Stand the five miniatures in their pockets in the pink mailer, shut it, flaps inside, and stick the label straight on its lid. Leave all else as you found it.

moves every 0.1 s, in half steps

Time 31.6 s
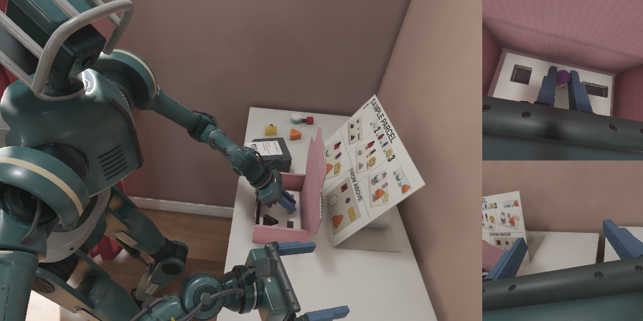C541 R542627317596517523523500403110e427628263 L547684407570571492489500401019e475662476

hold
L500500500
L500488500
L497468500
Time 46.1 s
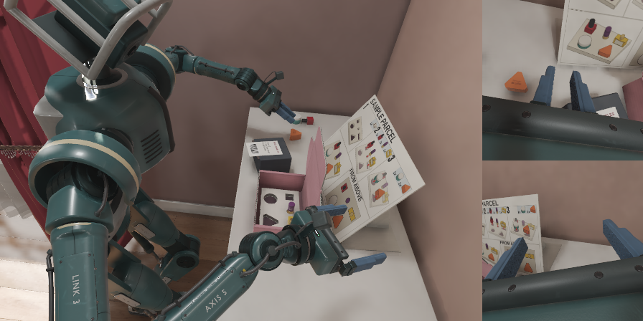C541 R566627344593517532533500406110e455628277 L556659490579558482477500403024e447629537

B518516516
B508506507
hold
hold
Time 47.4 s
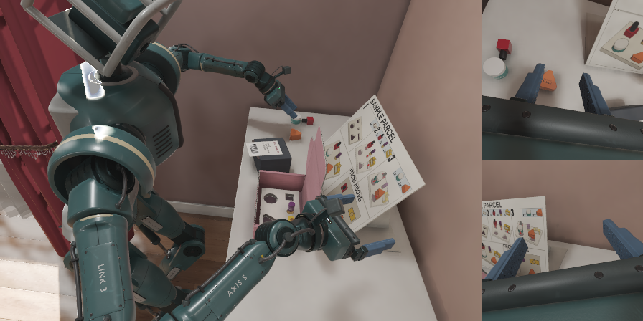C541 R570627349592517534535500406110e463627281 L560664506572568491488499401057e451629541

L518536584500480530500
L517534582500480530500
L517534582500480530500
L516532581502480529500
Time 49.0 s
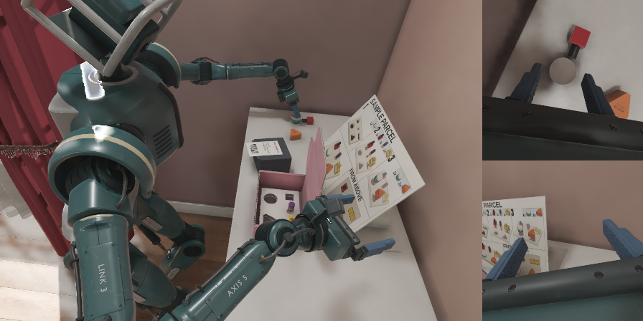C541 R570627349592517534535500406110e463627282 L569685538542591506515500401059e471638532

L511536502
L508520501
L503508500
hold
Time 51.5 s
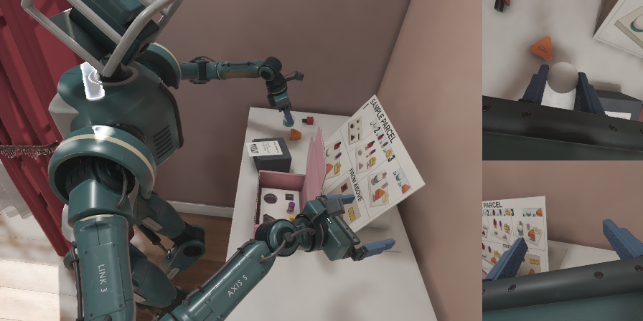C541 R570627349592517534535500406110e463628282 L554666497542591503506501400040e470638532

L471500392500506500500
L471502392500506500500
L471500392498508501500
L471500392498508501500
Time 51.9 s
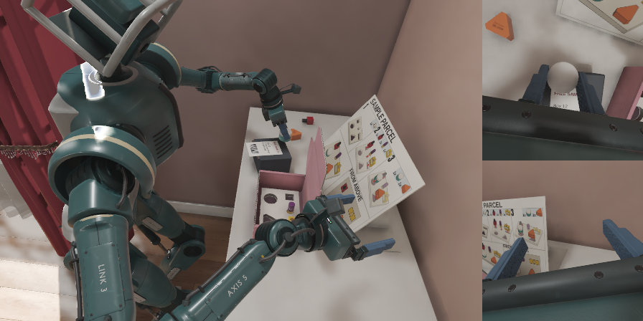C541 R570627349592517534535500406110e463628282 L547666472543590501501501400040e479644524

L471500392500506500500e550532437
L471502392500506500500e552520439
L470500390500508500500e558492447
L471500392500508500500e564470452
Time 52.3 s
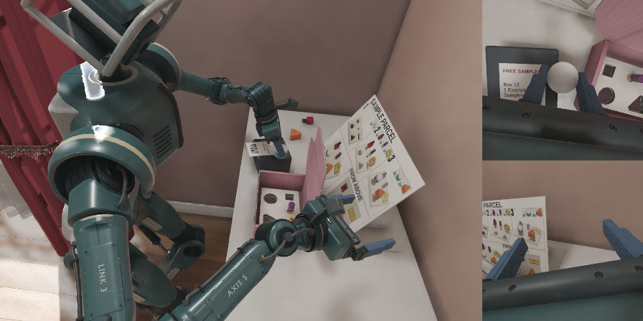C541 R570627349592517534535500406110e463627282 L542666451543590499496501400040e490647512

L471500392498508501500e566462445
L471502394498508501500e564460442
L473514408e550470440
L478528424500504500500e529496446
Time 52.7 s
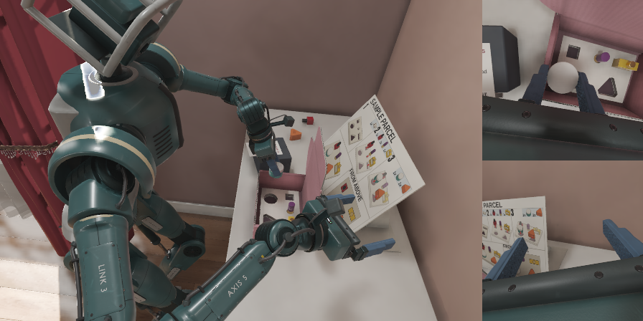C541 R570627349592517534535500406110e463628282 L535667427542590497491501400040e503639500

L487546452498504501500
L494560479
L499560496
L500548500
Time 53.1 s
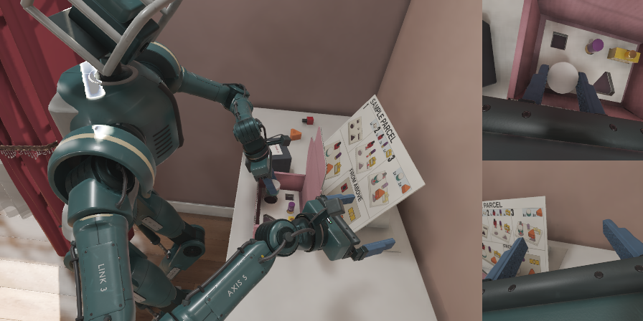C541 R570627349592517534535500406110e463627282 L533678420542591496489500401040e503643496

L500526500
hold
hold
hold
L500508500
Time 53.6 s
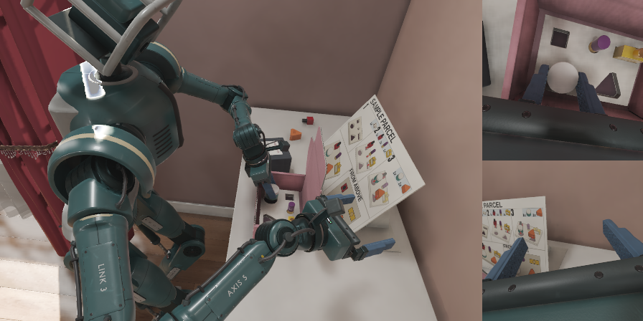C541 R570627349592517534535500406110e463627282 L533682420542591495489500401040e502645496

L499518498
L499520498
L500516500
L502514499
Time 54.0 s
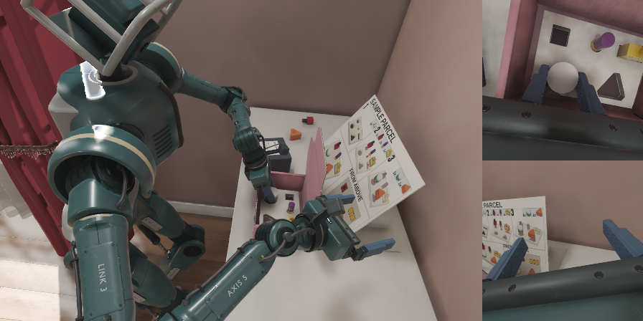C541 R570627349592517534535500406110e463627282 L533685420542591495489500401040e501646496

L502514499
L503516500
L503512500
hold
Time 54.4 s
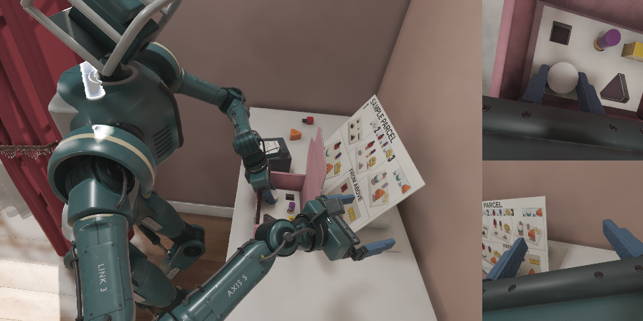C541 R570626349592517534535500406110e463627282 L533688420542591495489500401040e500647497

L502504499
hold
hold
L502504499500500500512
hold
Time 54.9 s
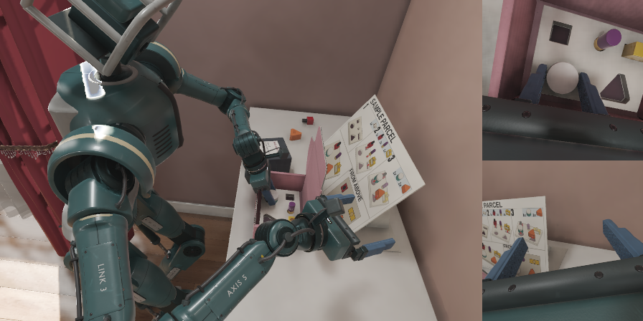C541 R570627349592517534535500406110e463627282 L533688420542591496489500401050e500647496

hold
hold
L500490500
L500468500
L497444500
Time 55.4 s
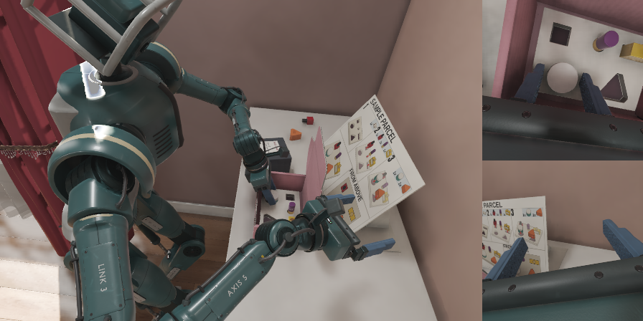C541 R570627349592517534535500406110e463627282 L533685420542591495489500401052e501646496

L490430500
L496426515500500497503
L514430542501500494500
L532444569500498490500
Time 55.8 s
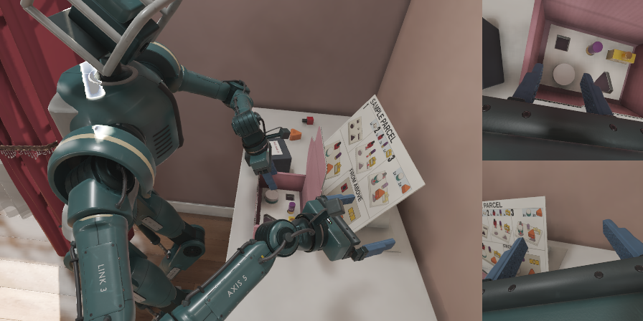C541 R570627349592517534535500406110e463627282 L534670424544590495489500401055e503640499

L548466584499498488500
L557484592500498487500
L559488596499498486500
L559488596499498486500
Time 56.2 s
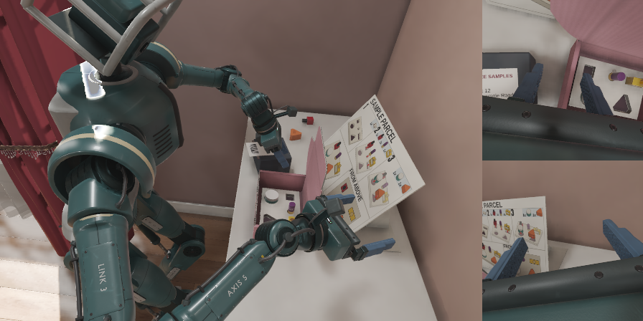C541 R570627349592517534535500406110e463627282 L545665442552585496491501400055e495634515

L559488596499498486500
L559490596499500486500
L556490595499500486500
L553494598499498486500
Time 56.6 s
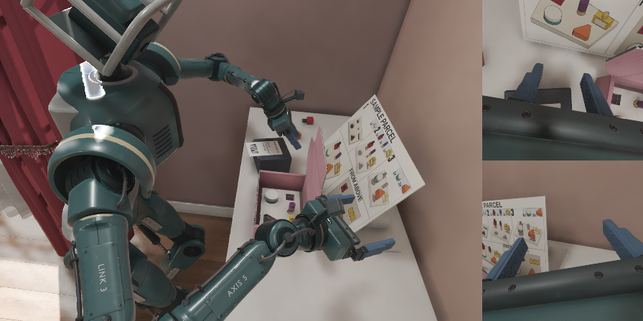C541 R570627349592517534535500406110e463627282 L557663463561579495491501400055e484629528

L550498600498498484500
L544506602498498484500
L538514604500498483500
L531520604500498483500
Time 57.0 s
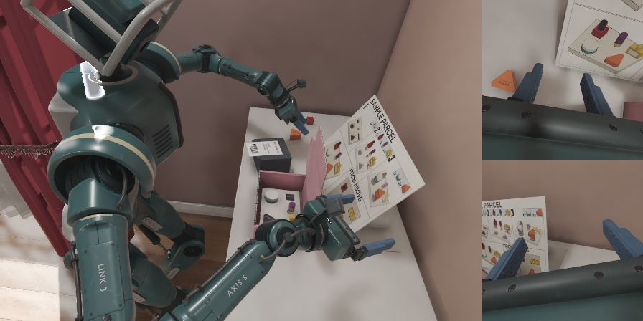C541 R570627349592517534535500406110e463627282 L567664484569572495493501400055e472626536

L523526605500498483500
L518532604498498484500
L516536601498498484500
L513538600500498483500
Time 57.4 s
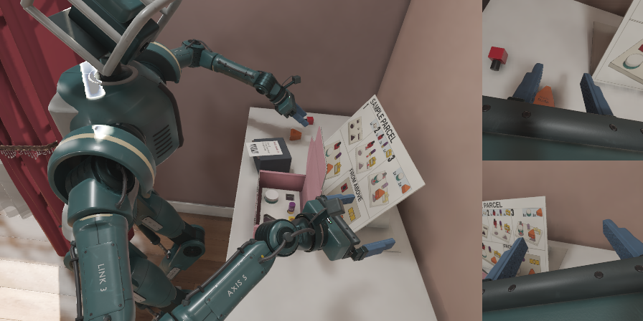C541 R570627349592517534535500406110e463627282 L571671506577563496494500400055e462623540

L511538602500498483500
L510538600499498486500
L511536594499498486500
L510530583499498486500
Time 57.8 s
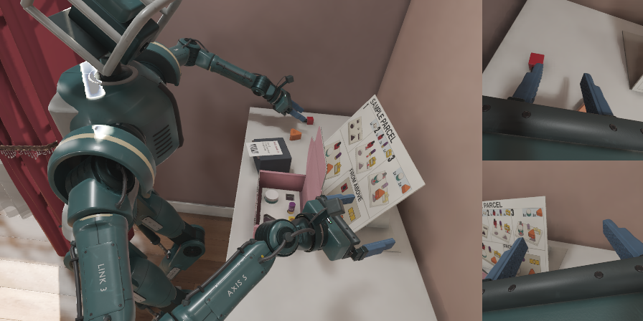C541 R570627349592517534535500406110e463627282 L573679527584554496495500400055e458623541

L507522562500500490500
L503514538501500494500
L505504516
hold
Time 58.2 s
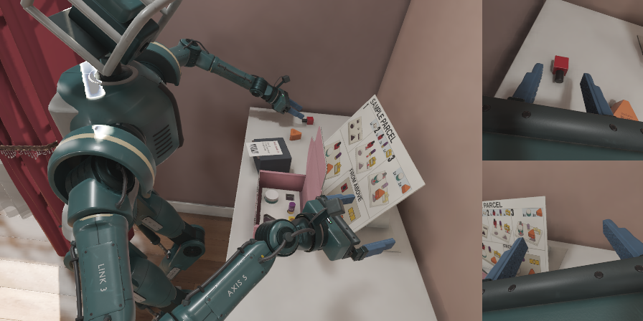C541 R570627349592517534535500406110e463627282 L574682536587550496495501400055e459623541

hold
hold
L516512498497498500494
L532526499497496500487
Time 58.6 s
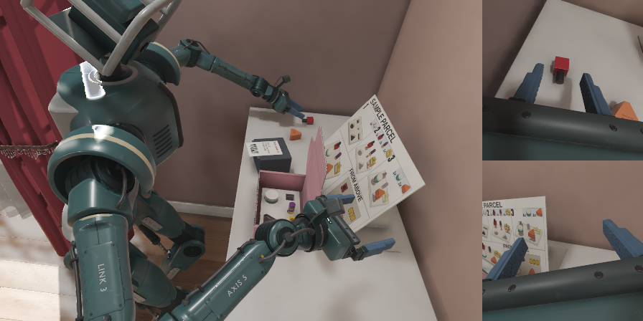C541 R570626349592517534535500406110e463627282 L575683536587550497496500400050e460624541

L536530498
L530528500500498500500
L526524501500498500500
L520524500
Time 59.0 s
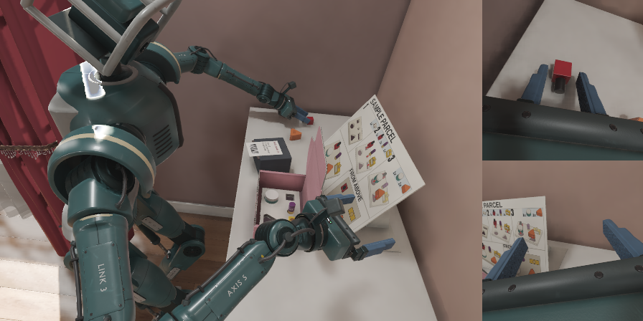C541 R570627349592517534535500406110e463627282 L582689535587550498498499400042e467628537

L513514500
hold
hold
L500500500500500500473
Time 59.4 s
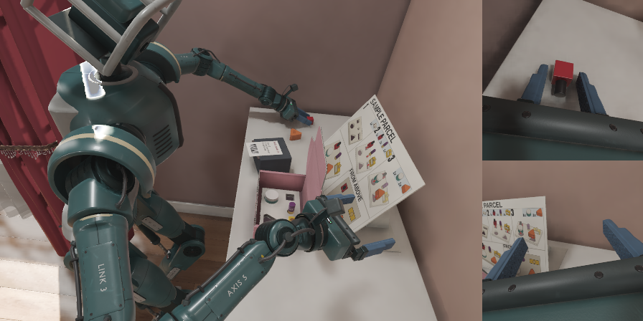C541 R570627349592517534535500406110e463627282 L584691535587550498498499400042e469629536

hold
hold
hold
hold
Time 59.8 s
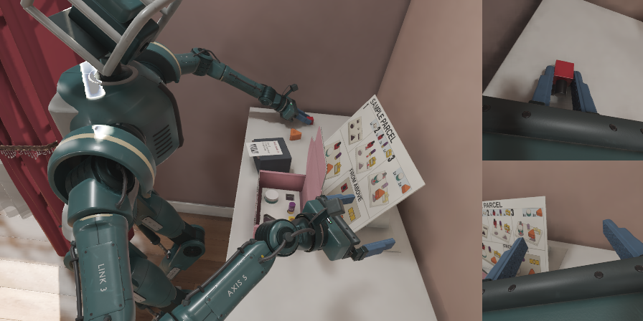C541 R570627349592517534535500406110e463627282 L584691536587550498498500400025e469629536

hold
L498496501
L493476500
L486452501
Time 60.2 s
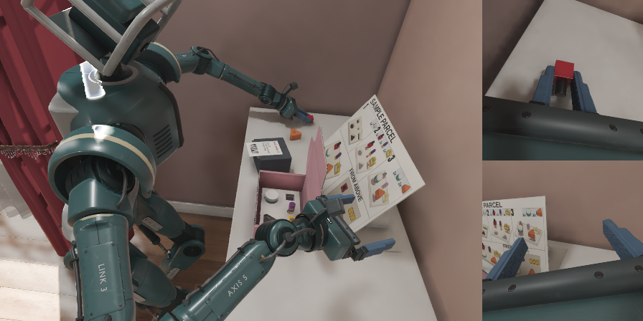C541 R570627349592517534535500406110e463627282 L583688536587550498498500400025e468628537

L477432500500498503500
L470426497499498508500e462456523
L467444492494496519500
L466472485492492529500
